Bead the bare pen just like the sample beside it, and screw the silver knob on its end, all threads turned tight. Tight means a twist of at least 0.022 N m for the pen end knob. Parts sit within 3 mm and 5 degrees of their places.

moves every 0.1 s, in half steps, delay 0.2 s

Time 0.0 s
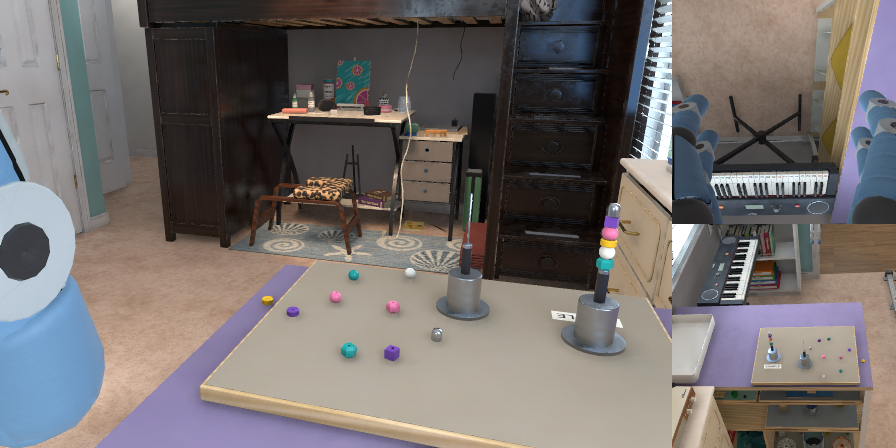C518 R477511251500600500530500595126t518426647i518574647m482574647r482426647e412391289

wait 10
B500501504
B500504515
B500508530
B500512545
B501516558
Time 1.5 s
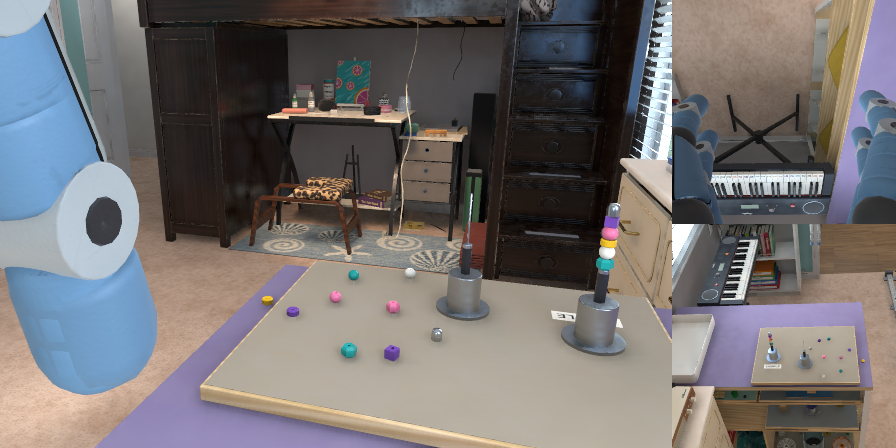C518 R480511256500600500528500596126t518426647i518574647m482574647r482426647e413391291

B501518568
B502520575
B503520579
B505520579
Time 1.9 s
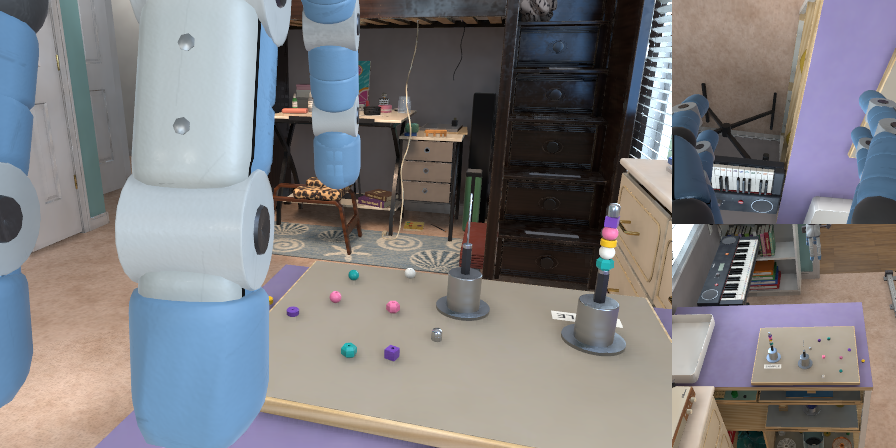C518 R493511293500600500511500599126t518426647i518574647m482574647r482426647e420392313

B505518575
B505516567
B505513557
B505510545
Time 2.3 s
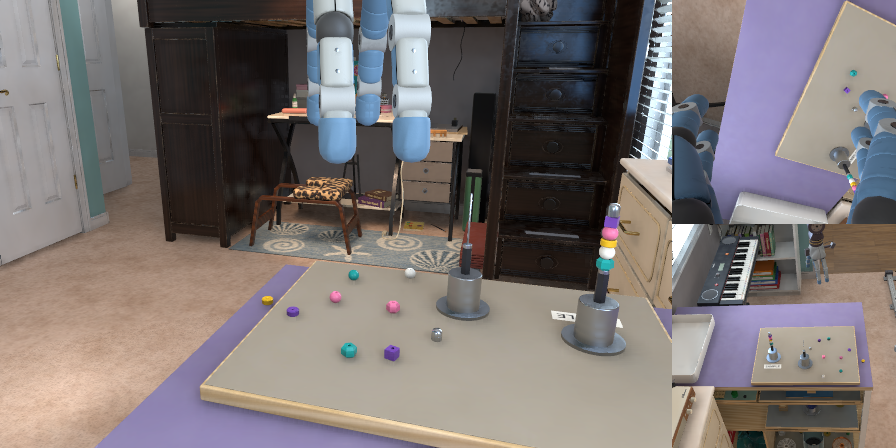C518 R502511342500600500490500599126t518426647i518574647m482574647r482426647e427392346

B503506531
B501503515
hold
hold
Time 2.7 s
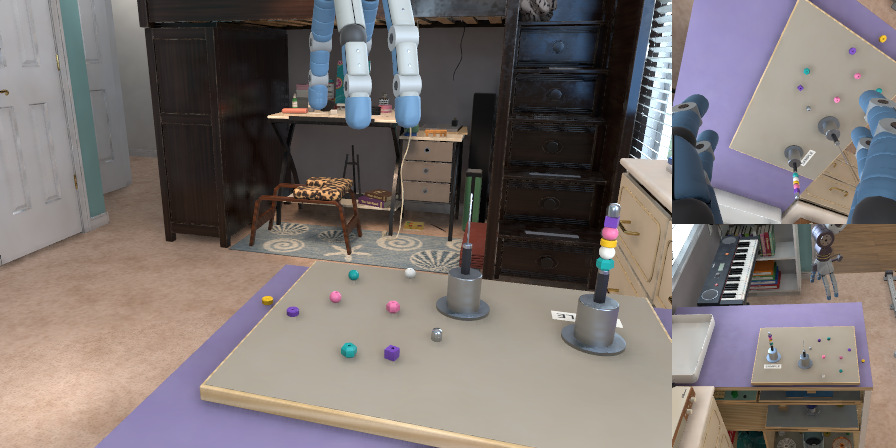C518 R503511368500600500478500598126t518426647i518574647m482574647r482426647e428392366

hold
hold
hold
R504506502500530500500t500503500i500497500m500497500r500503500
R505516504500560500500t500506500i500494500m500494500r500506500
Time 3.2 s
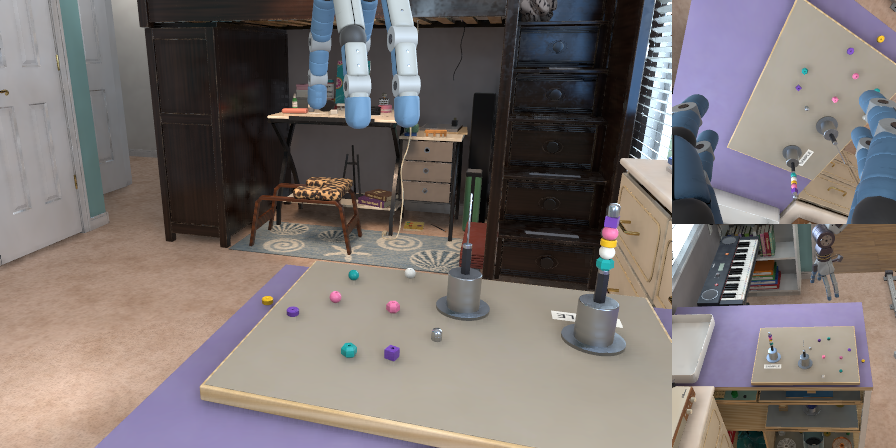C518 R503511368500600500478500598126t518426647i518574647m482574647r482426647e427391367

R506532506500576500500t500509500i500491500m500491500r500509500
R504542507500576500500t500510500i500490500m500490500r500510500
R503552505500576500500t500510500i500489500m500489500r500511500
R499556505500578500500t500507500i500489500m500489500r500511500
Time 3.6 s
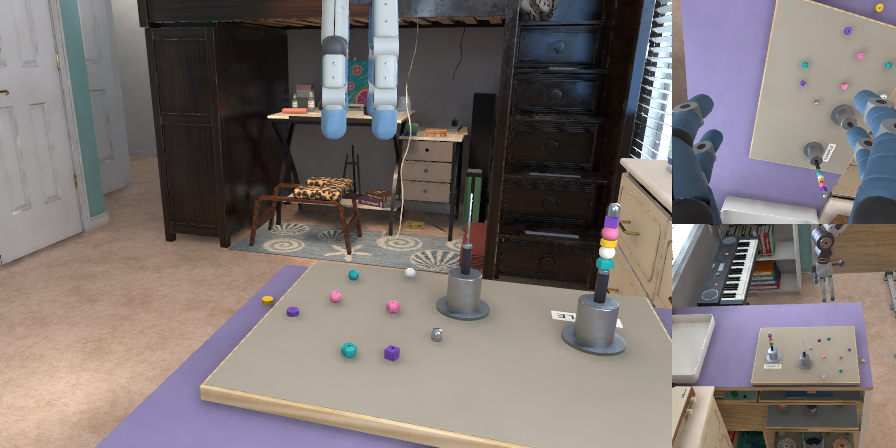C518 R504516369500600500518500598116t518434647i518566647m482566647r482434647e431394367

R499558505500578500500t500505500i500489500m500489500r500511500
R496558505500576500500t500505500i500489500m500489500r500511500
R496558505500576500500t500506499i500489499m500489499r500511499
R491560505500578500500t500507500i500489495m500489495r500511495
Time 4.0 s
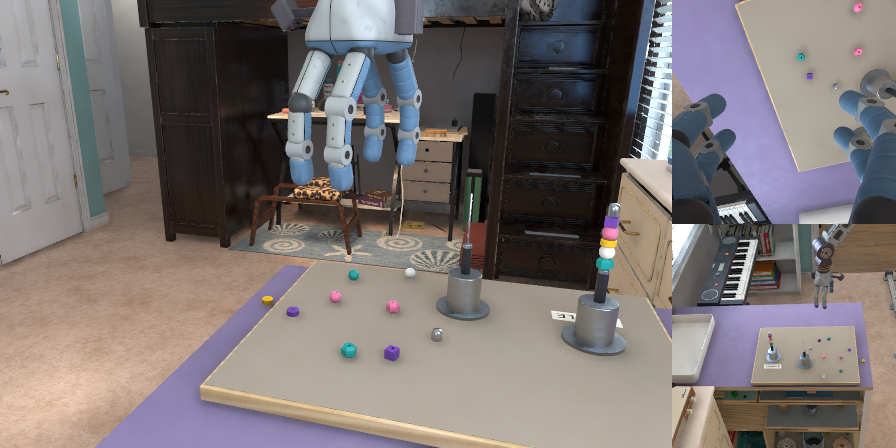C518 R504527370500600500566500575094t518443647i518553647m482553647r482447647e436400368

R492560507500578500500t500508500i500489491m500489491r500511491
R492558507499576498500t500509499i500489487m500489487r500511487
R492558510499576498500t500509496i500490488m500490488r500510488
R492558510500576500500t500509492i500490492m500490492r500510492
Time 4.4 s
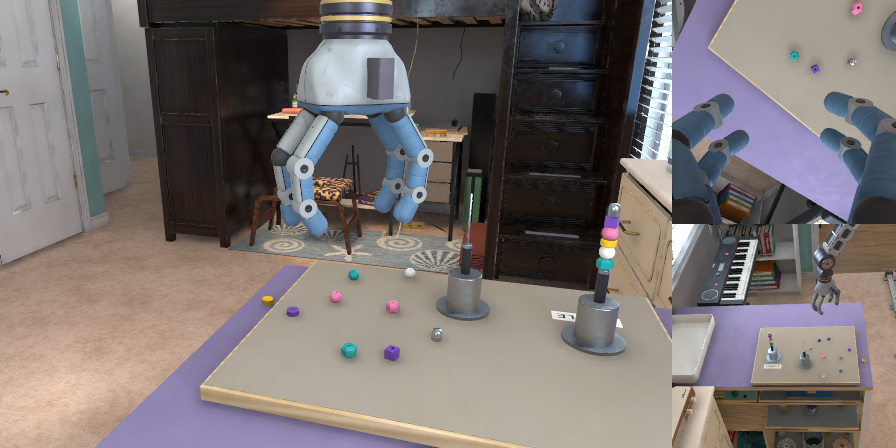C518 R502537371500600500593500537074t518450647i518540643m482540643r482460643e440404369

R490560511500578500500t500509489i500490496m500490496r500510496
R491560512500578500500t500509488i500490499m500490499r500510499
R492560514500576500500t500510491i500494499m500494499r500506499
R495560515500576500500t500509495i500495500m500495500r500505500
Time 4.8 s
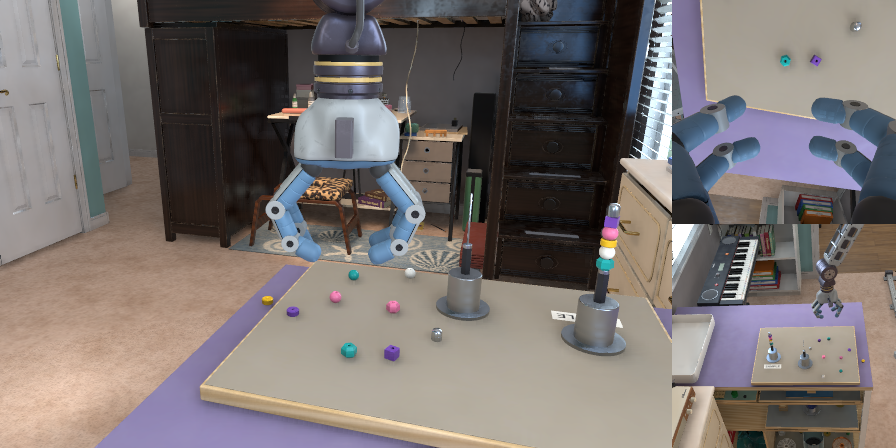C518 R501549372500600500599500484050t518462639i518528631m482528631r482472631e445411370

R494558517499576498500t500507498i500498500m500498500r500502500
R493558520499578498500t500506500
R495554519500578500500t500506500
R497546518500578500500t500504500i500497499m500497499r500503499
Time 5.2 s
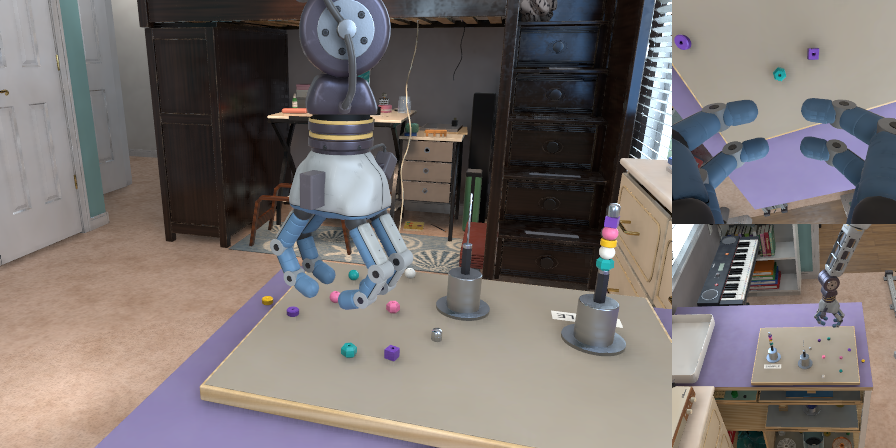C518 R499563376500600500572500431031t518474630i518521631m482521631r482479631e451421373

R498534517499576498500t500501500i500499500m500499500r500501500
R497524515499572498500i500499500m500499500r500501500
R499512510500546500500t500501500i500501500m500501500r500499500
R499504503500520500500
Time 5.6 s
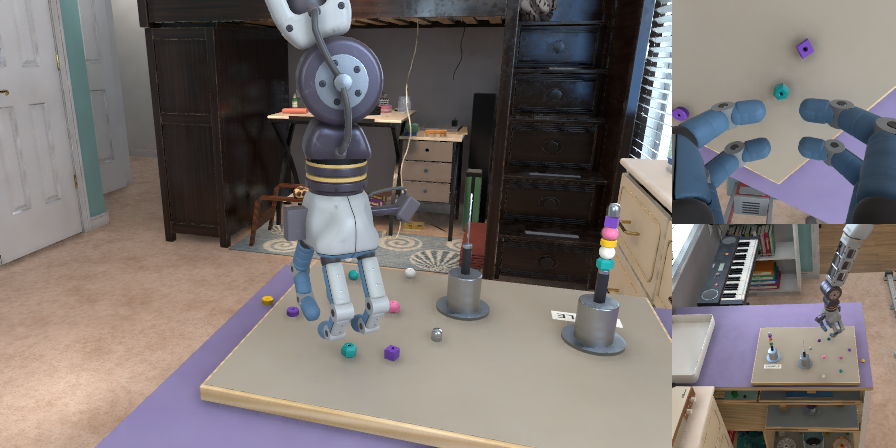C518 R499572380500600500527500404025t518479631i518519630m482519630r482481630e454426376

Ri500501500m500501500r500499500
hold
R500500500
R498502501
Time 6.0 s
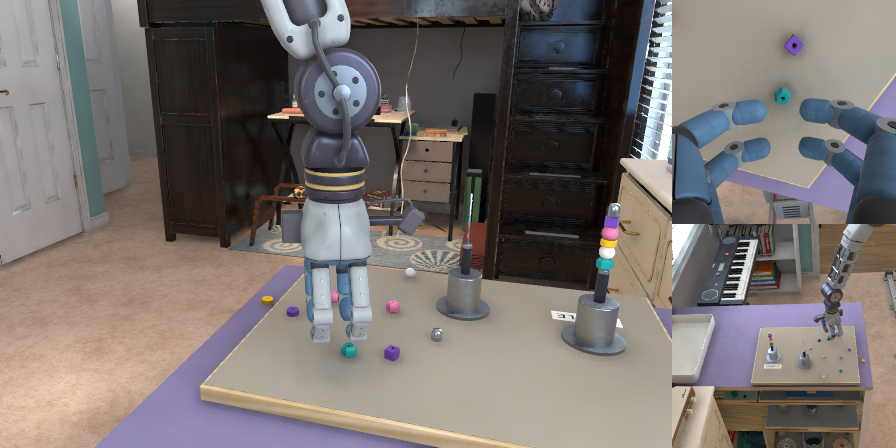C518 R498573381500600500512500401025t518480631i518520630m482520630r482480630e454427376

R496506500
R496510500
R497512499
R500512500
R500512500
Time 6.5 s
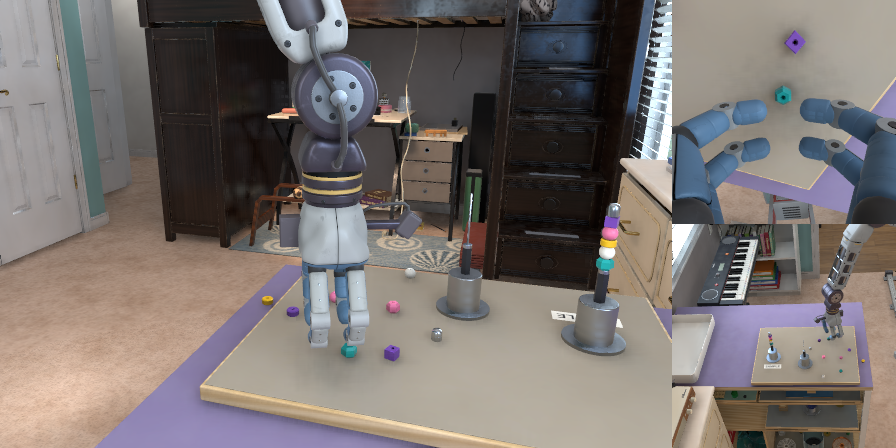C518 R498574381500600500512500401025t518480631i518520630m482520630r482480630e455427376

R500512500
R500512500
R500512500
R500512500
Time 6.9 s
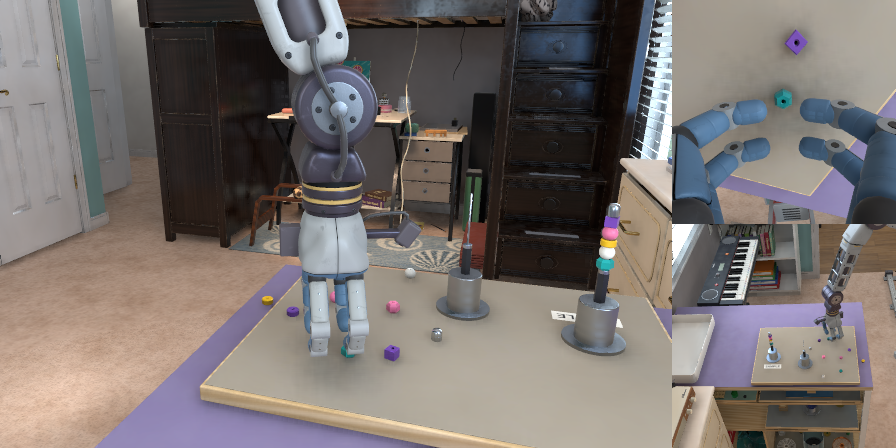C518 R498576381500600500512500401025t518480631i518520630m482520630r482480630e456429376

R500512500
R500512500
R500512500
R500512500
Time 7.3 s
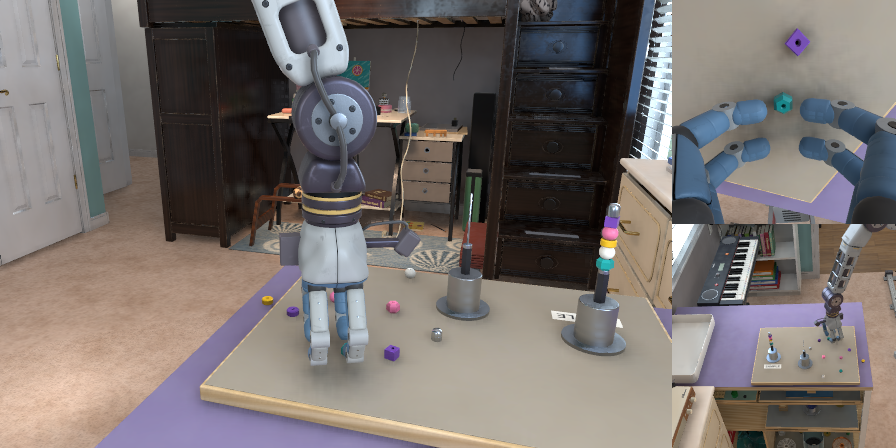C518 R498579381500600500512500401025t518480631i518520630m482520630r482480630e457432377

R500514500
R500514500
R500510500
R500500500
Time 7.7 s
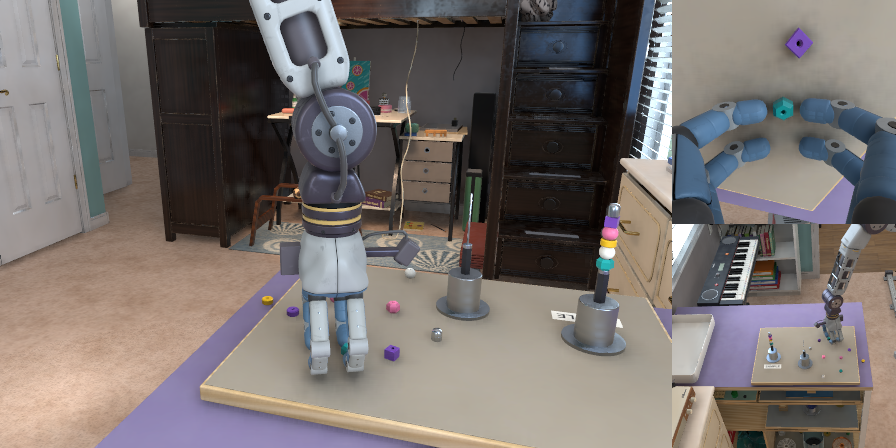C518 R498582381500600500512500401025t518480630i518520630m482520630r482480630e457434377

Ri500500501
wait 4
Rt500502500i500498500m500498500r500502500
Rt500505500i500495500m500495500r500505500
hold
Ri500495500m500495500r500505500
Rt500503500i500495500m500495500r500505500
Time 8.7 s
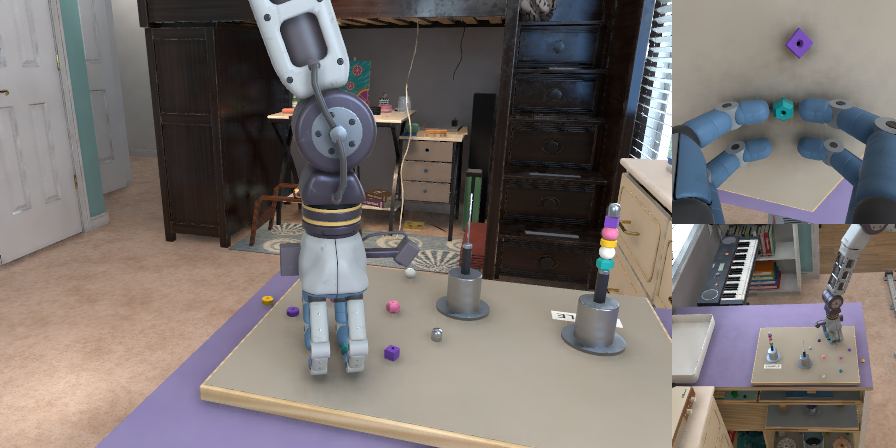C518 R498581381500600500512500401019t518483630i518518630m482518630r482482630e457434377

Ri500495500m500495500r500505500
Rt500503500i500495500m500495500r500505500
Rt500498500i500501500m500495500r500505500
Ri500501500m500495500r500505500
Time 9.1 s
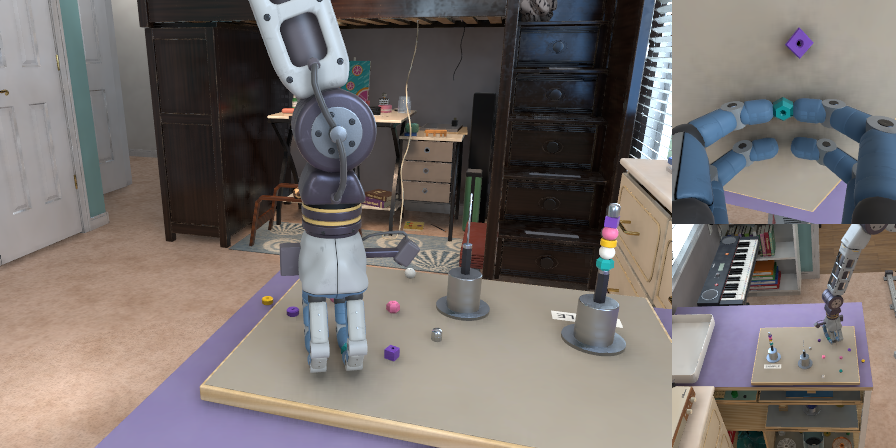C518 R498581381500600500512500401013t518485631i518514631m482513630r482488630e457434377

Rm500495500r500505500
Rm500495500r500505500
Rt500503500i500497499m500498499r500502499
Rt500506498i500493497m500496497r500504497
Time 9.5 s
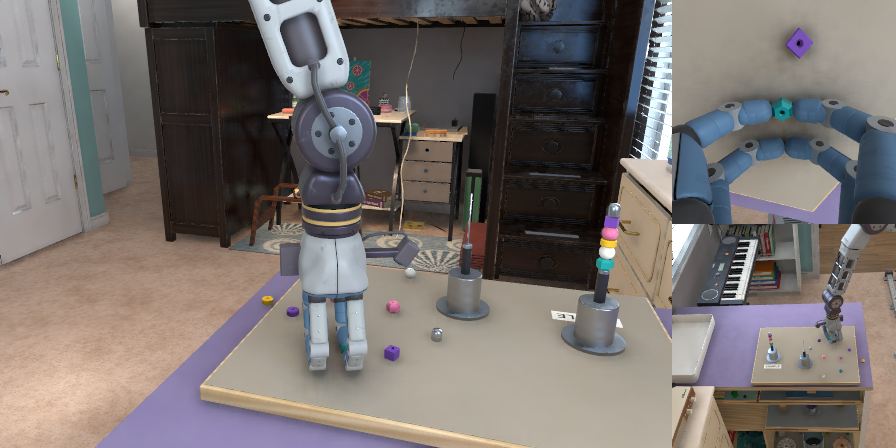C518 R498581381500600500512500401015t518484630i518514631m482507631r482493631e457434377

Rt500508497i500490496m500492495r500508495
R500498500
R502488499502500499500i500491496
R504472502
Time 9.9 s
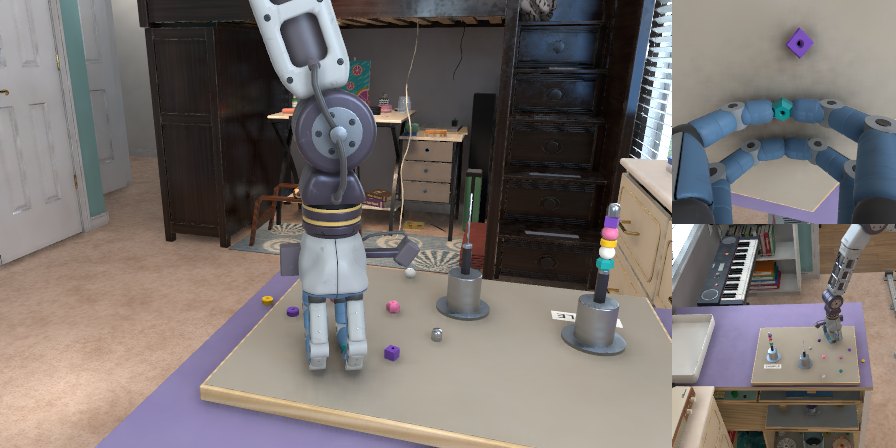C518 R498582381500600500512500401010t518486630i518513630m482506630r482494630e457434377

R513454511502502499500
R527438522501504502500t500506497
R541424530500506500500
R550420538500508500500
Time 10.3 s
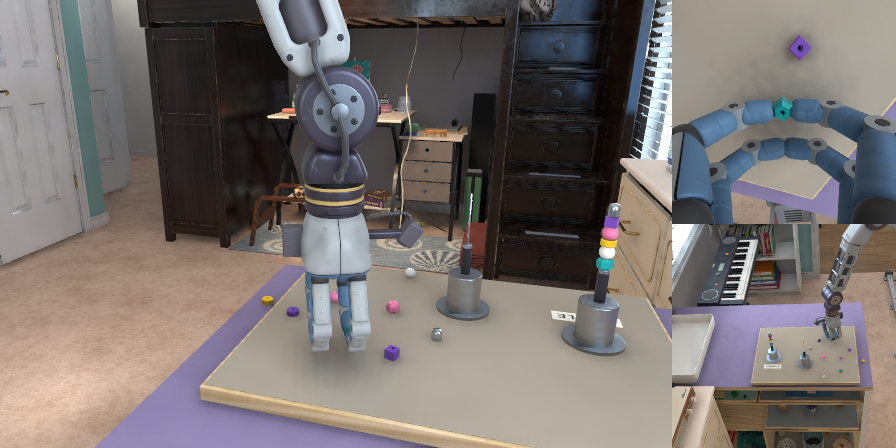C518 R499575382501600501511501401010t518486630i518513630m482506630r482494630e456430377

R554418545500508500500
R558422547500506500500
R560424546500506500500
R563428549500506500500
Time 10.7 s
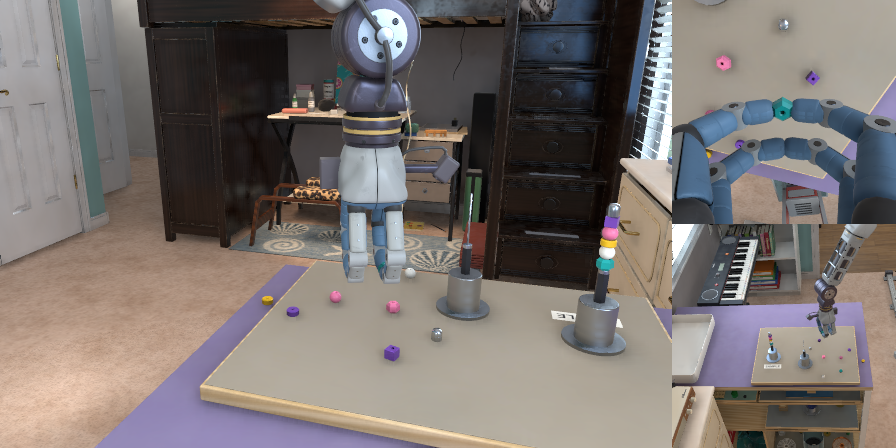C518 R511557391501600501506501400010t518486631i518513630m482506630r482494630e451422381

R567432551500508500500
R565438552500506500500
R563450551500506500500
R556462544500506500500
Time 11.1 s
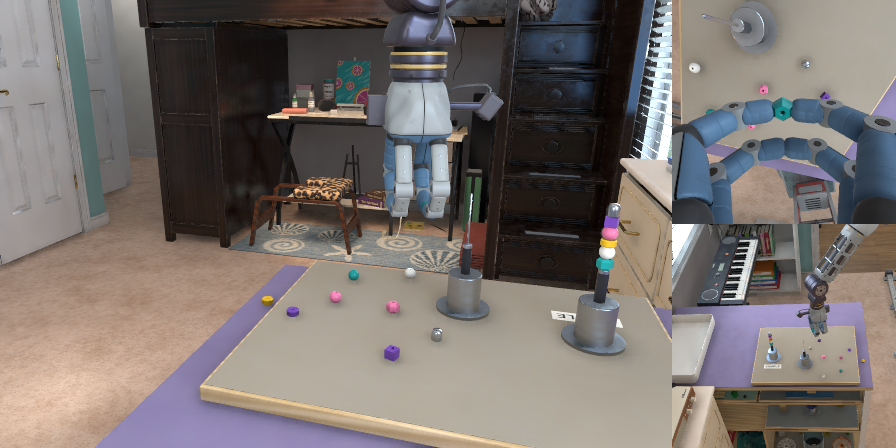C518 R524543401500600500501500400010t518486631i518513630m482506630r482494630e451422386

R544480535500508500500
R530490524
R514498512500504500500
hold
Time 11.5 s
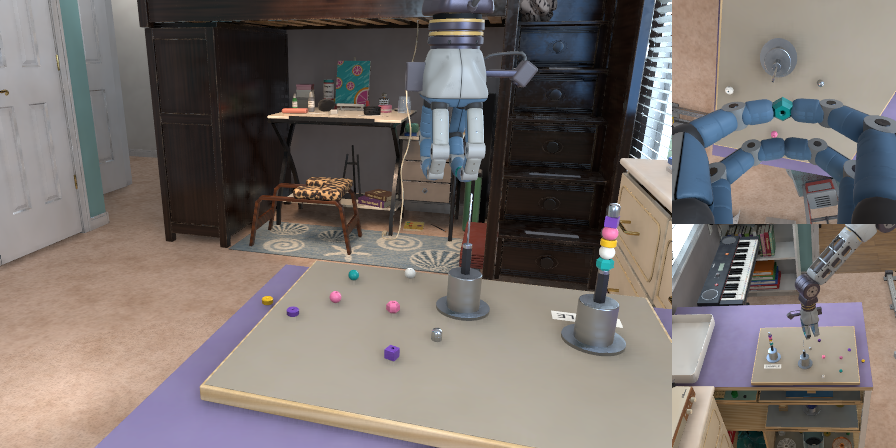C518 R533537409500600500497500400010t518486631i518513630m482506630r482494630e453428389

hold
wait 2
R502502499
R505504501
R510506501
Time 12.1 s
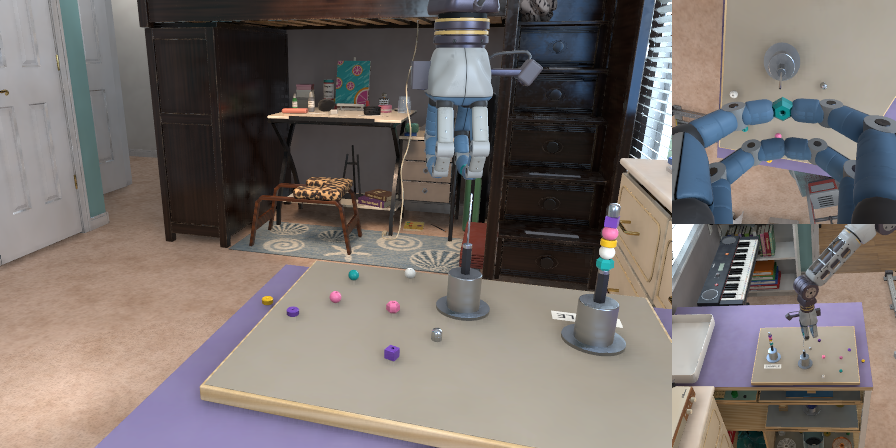C518 R533537409500600500496500400010t518486631i518513630m482506630r482494630e453429389

R511506503
R507506500
R503508501
R501512502
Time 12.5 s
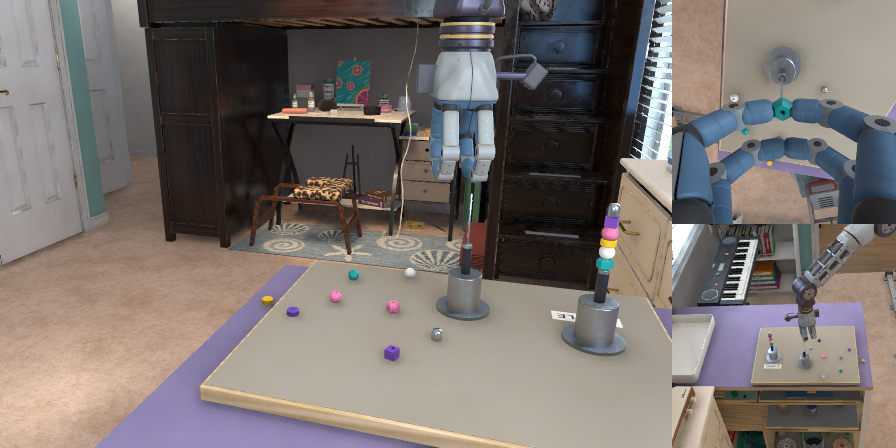C518 R535538409500600500496500400010t518486631i518513630m482506630r482494630e454432389

R501514502
R500514500
R500512500
R500512500
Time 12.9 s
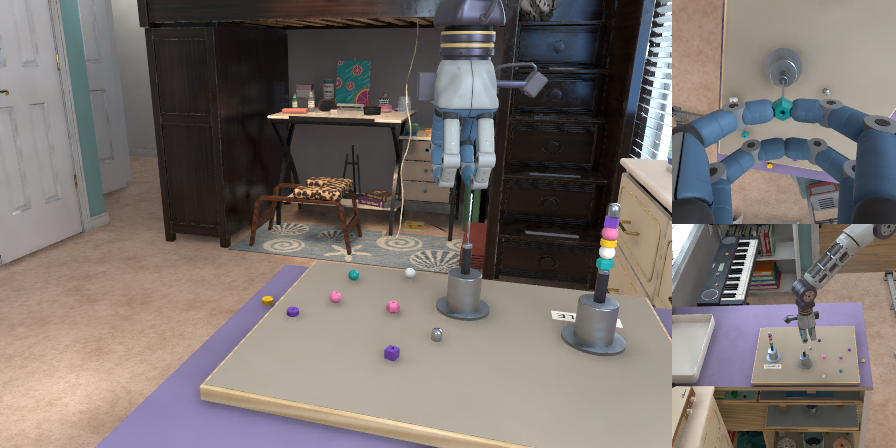C518 R536541410500600500496500400010t518486631i518513630m482506630r482494630e455433390

R500512500
R500512500
R500512500
R500512500
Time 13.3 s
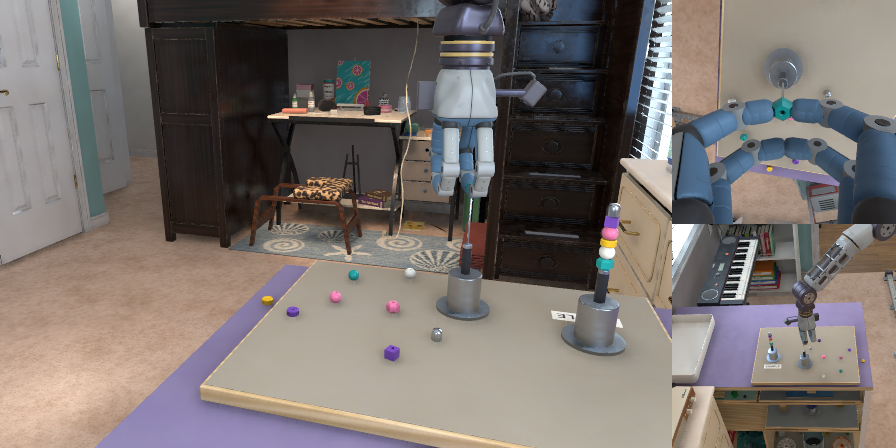C518 R535543410500600500496500400010t518486631i518513630m482506630r482494630e455434390

R500512500
R500512500
R500512500
R500512500
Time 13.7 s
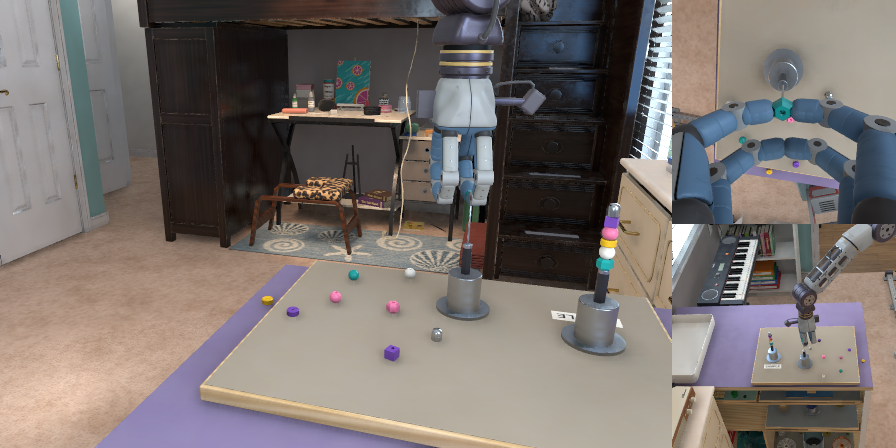C518 R536545410500600500496500400010t518486631i518513630m482506630r482494630e456436390

R500512500
R500512500
R500512500
R500512500
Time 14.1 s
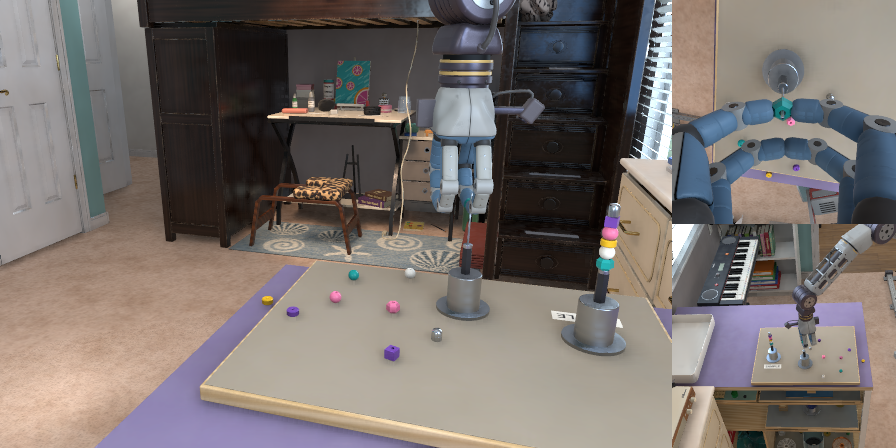C518 R536548410500600500496500400010t518486631i518513630m482506630r482494630e456437390

R500512500
R500514500
R500514500
R500512500
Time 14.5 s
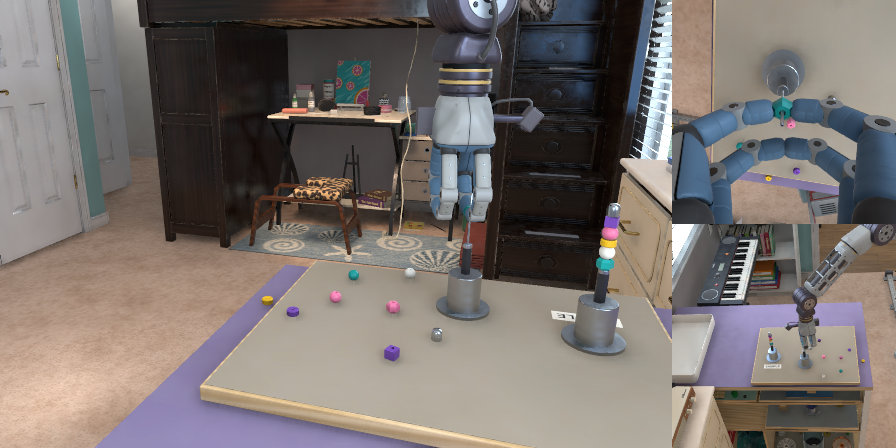C518 R536550410500600500496500400010t518486631i518513630m482506630r482494630e457439390

R500510500
R500512500
R500512500
R500512500
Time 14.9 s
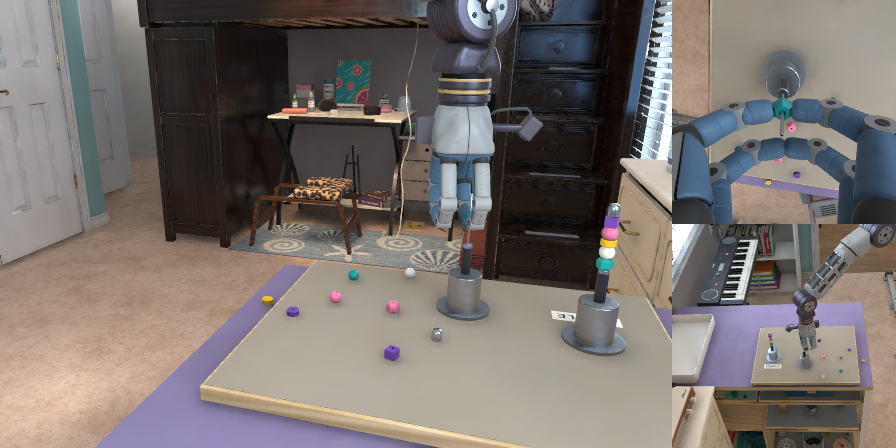C518 R536553410500600500496500400010t518486631i518513630m482506630r482494630e458441390

R500512500
R500514500
R500512500
R500512500
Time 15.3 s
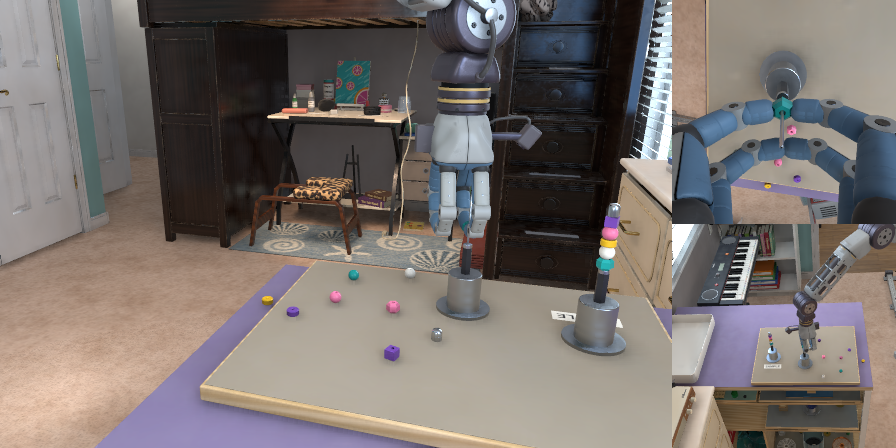C518 R536556410500600500496500400010t518486631i518513630m482506630r482494630e458443390

R500512500
R500512500
R500512500
R500510500
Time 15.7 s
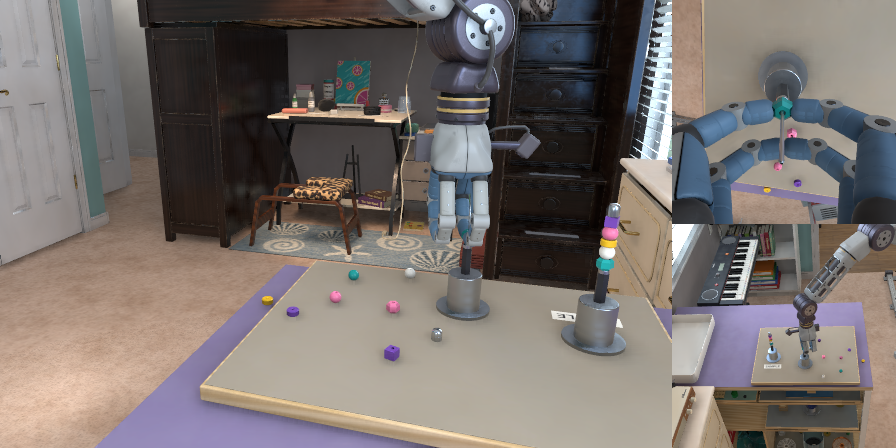C518 R535558410500600500496500400010t518486631i518513630m482506630r482494630e458444391

R500510500
hold
R500500500
hold
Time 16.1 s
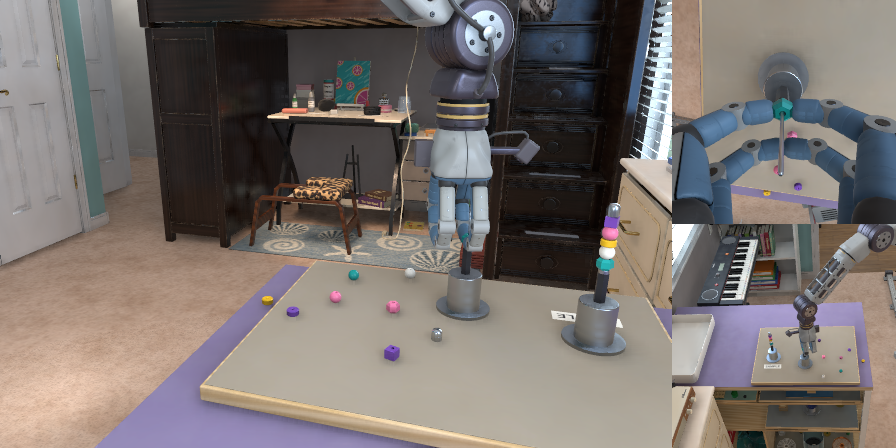C518 R536560410501600500496500400010t518487630i518512630m482506630r482494630e459445391

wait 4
Ri500492497
Rt500503498i500496498m500497498r500503498
Rt500499500i500499500m500499500r500501500
Ri500501500m500501500r500499500
Rt500499500
Rt500499500i500501500m500501500r500499500
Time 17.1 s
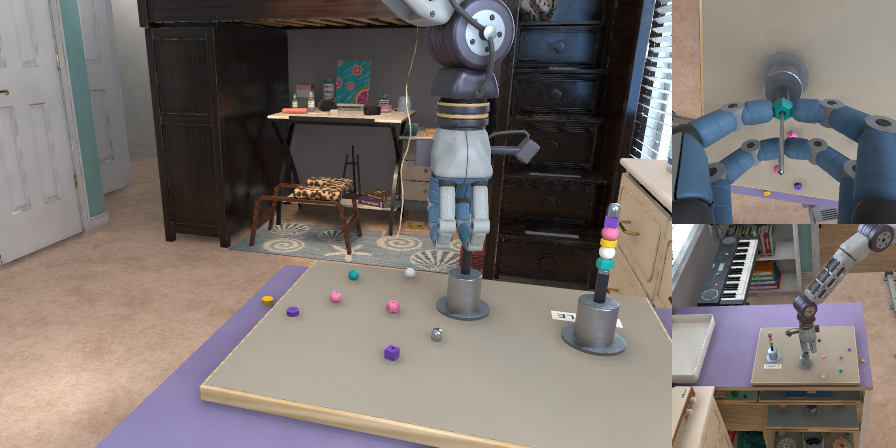C518 R536559410500600500496500400012t518485630i518513631m482506630r482494630e459445391

Rt500498500i500502500m500502500r500498500
Rt500495500i500505500m500506500r500494500
Rt500492500i500509500m500512500r500488500
Rt500495500i500506500m500511500r500489500
Rt500499500i500503500
hold
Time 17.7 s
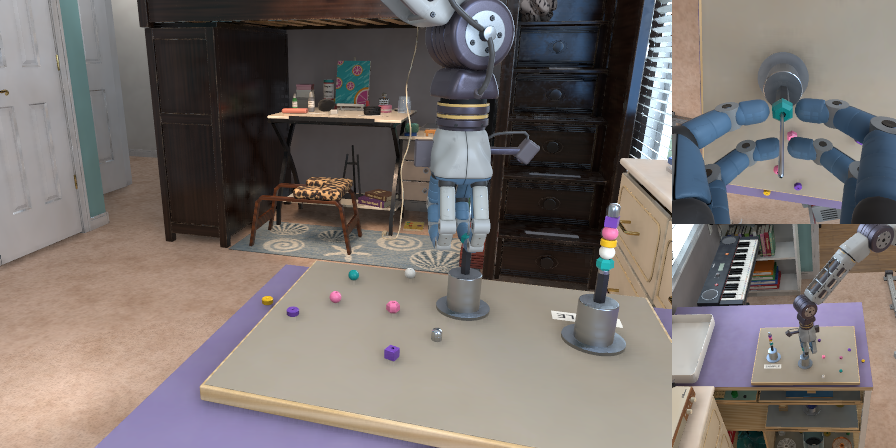C518 R536559410500600500496500400025t518479631i518520631m482514630r482486630e459445391

Ri500499500
Rt500501500m500501500
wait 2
R500488500
R500472500
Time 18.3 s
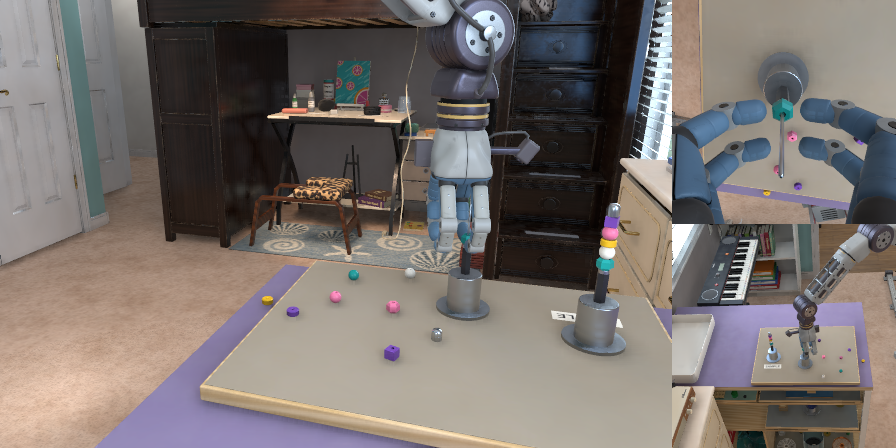C518 R536559410500600500496500400025t518479631i518521631m482520630r482480630e459445391

R500450500
R500434500502502499500
R497416506
R490412515500504500500
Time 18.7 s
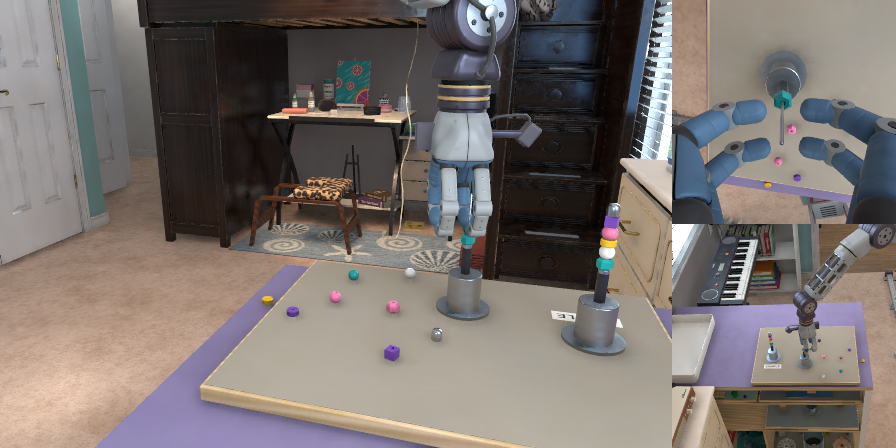C518 R536553410500600500496500400025t518479631i518521631m482520630r482480630e458442390

R479440543
R464482565498504501500
R461528576
R463556568501504502500
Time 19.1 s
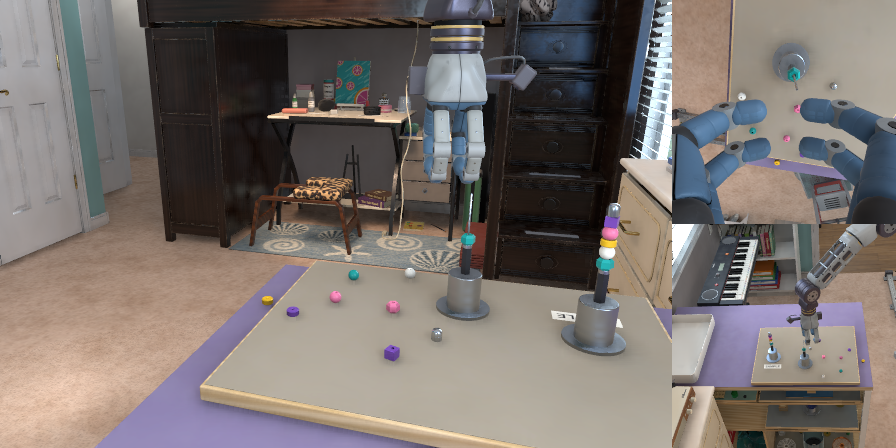C518 R531539417501600500493501400025t518479631i518521631m482520630r482480630e452430394

R470580555
R473588546500504500500
R480594537
R484596532500502500500
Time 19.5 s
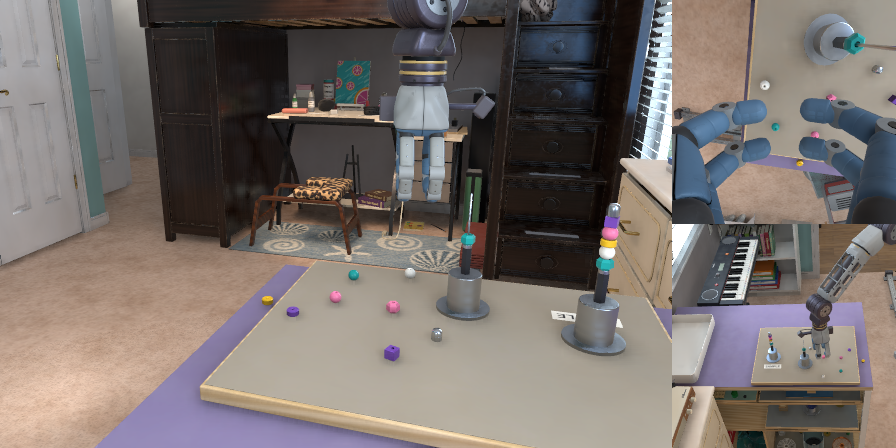C518 R525553429500600500491500400025t518479631i518521631m482520630r482480630e452436401

R490590522502502499500
R491578517502504499500
R494560510
R497542506500504500500
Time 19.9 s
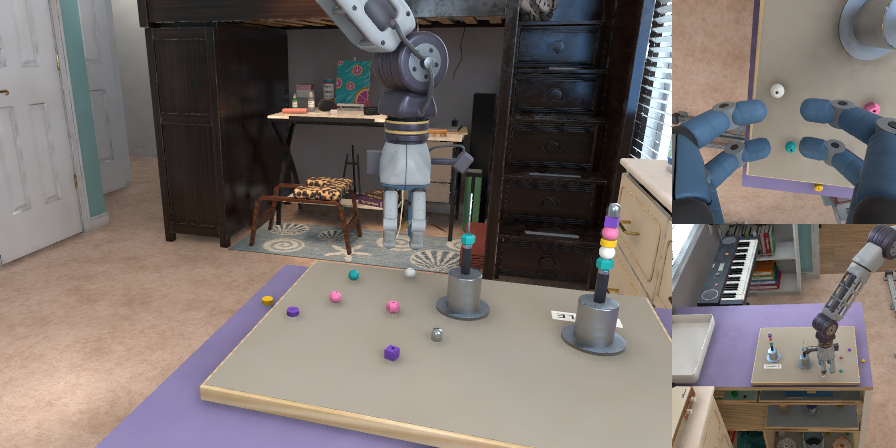C518 R522571434500600501489501401025t518479631i518521631m482520630r482480630e455449406

R499520503
hold
hold
hold
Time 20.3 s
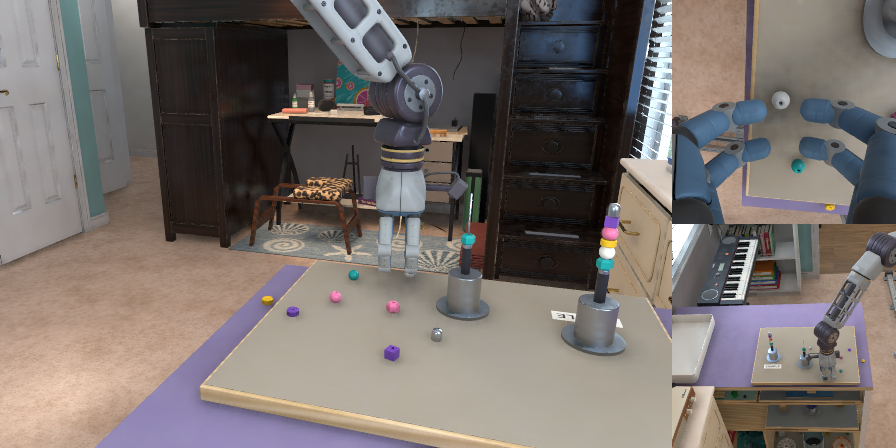C518 R522576435500600501487501401025t518479631i518521631m482520630r482480630e455453407

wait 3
R499504503
R498508504
R498512504
R499512503
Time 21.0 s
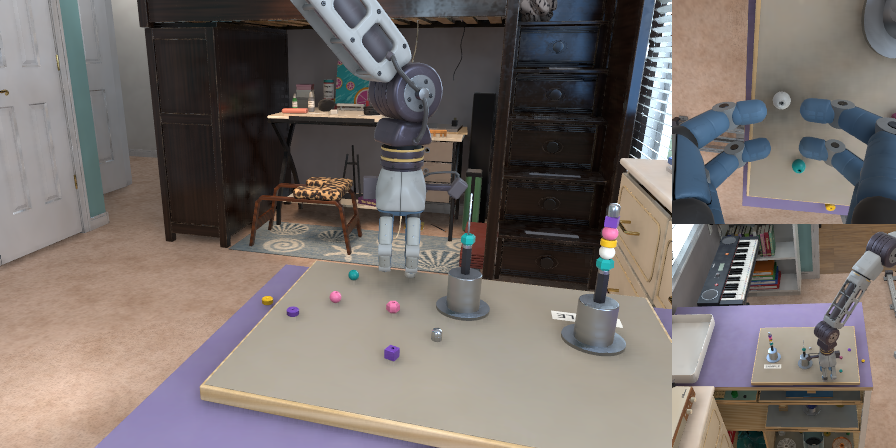C518 R522577436500600501487501401025t518479631i518521631m482520630r482480630e455453407

R501514502
R500514500
R499512498
R500512500
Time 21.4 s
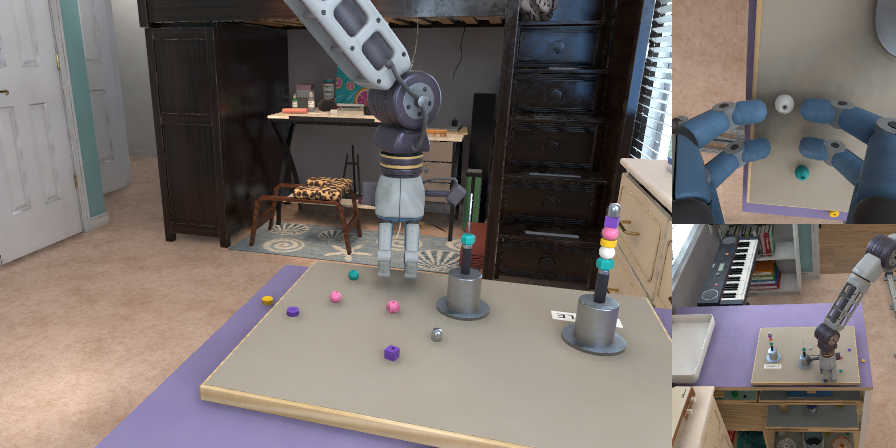C518 R522580436500600501487501401025t518479631i518521631m482520630r482480630e456456407

R500512500
R500512500
R500500500
hold
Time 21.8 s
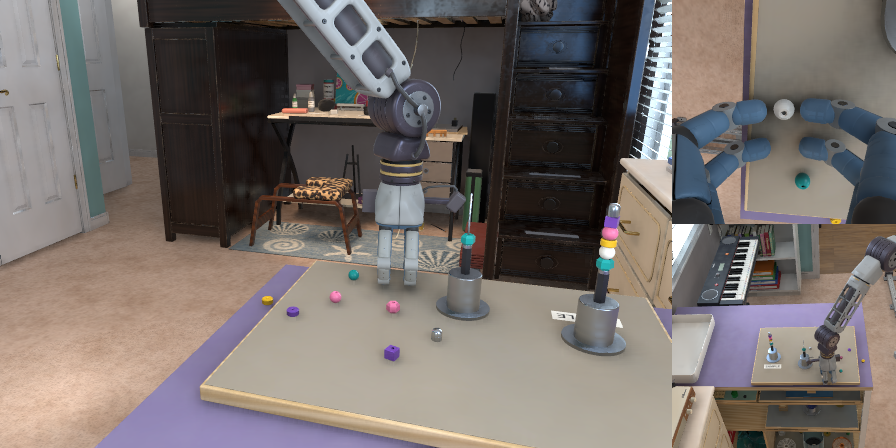C518 R522581436500600501487501401025t518480630i518521630m482520630r482480630e456457407

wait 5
Rt500504500i500496500m500496500r500504500
Rt500505500i500495500
Rm500495500r500504500
Rt500503500i500495500m500495500r500504500
Rt500503500i500495500m500496500r500504500
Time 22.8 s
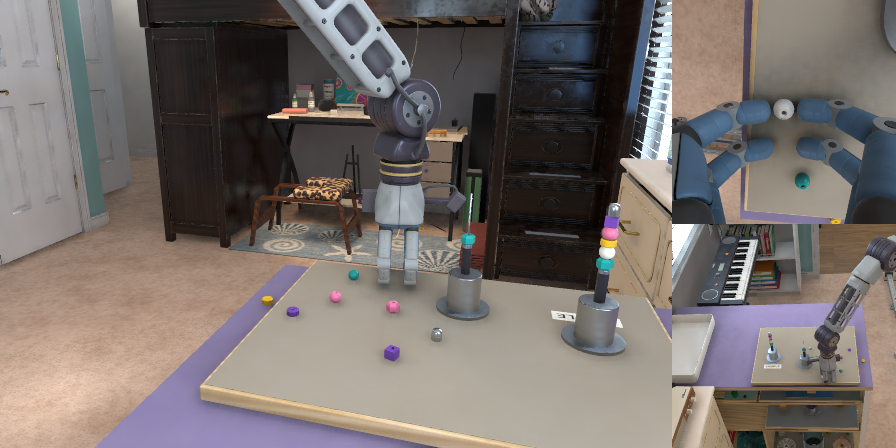C518 R522581436500600501487501401017t518484630i518517630m482517630r482484630e456457407

Ri500495500m500495500r500504500
Rt500498500i500501500m500495500r500504500
Ri500501500r500504501
Rm500495501r500504501
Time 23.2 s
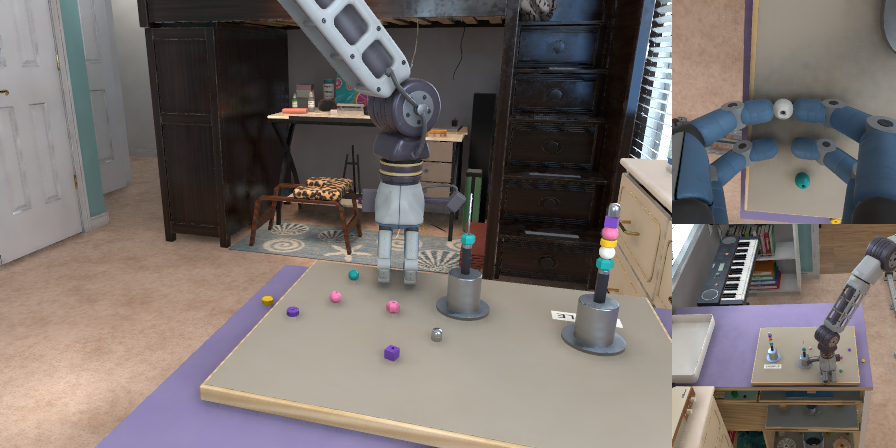C518 R522581436500600501487501401013t518485631i518514631m482512630r482487630e456457407

Rm500495500r500505500
Rm500495500r500505500
Rt500502499i500499499m500499499r500501499
Rt500505499i500495498m500497498r500503498
